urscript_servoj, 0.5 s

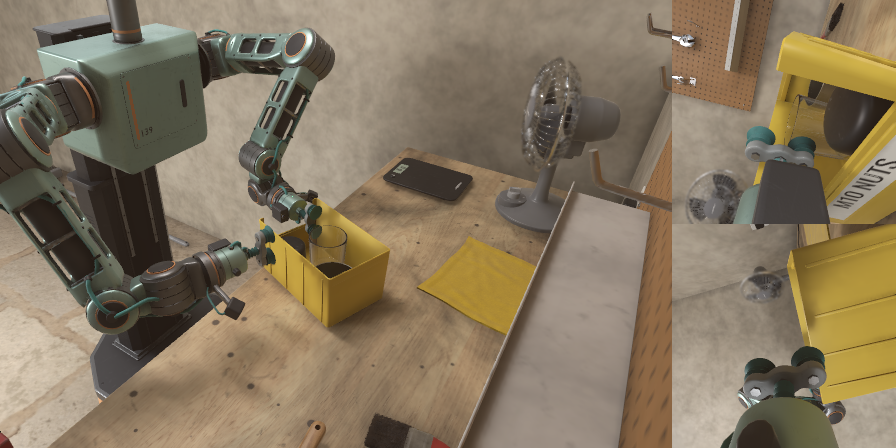R joints 110 37 11 89 -73 -20 -162, 601 -203 160, 32 95 0, 0 0 -100, 0. L joints 106 -6 43 109 48 90 -82, 583 -29 106, 95 -32 3, 3 0 -100, 40. Torso joints 699. Camera 1047 -749 681, -41 72 -56, 85 52 4
servoj([1.9227, 0.6511, 0.1876, 1.5479, -1.2680, -0.3474, -2.8227]) # right
rq_move(255) # right
servoj([1.8505, -0.1030, 0.7540, 1.9027, 0.8387, 1.5727, -1.4314]) # left
rq_move(0) # left
set_torso([0.699])

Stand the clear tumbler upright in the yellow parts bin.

servoj([1.8686, 0.6219, 0.2135, 1.5146, -1.2692, -0.3243, -2.8395]) # right
servoj([1.7645, 0.2241, 1.1828, 2.1772, 0.9376, 1.6298, -1.8231]) # left
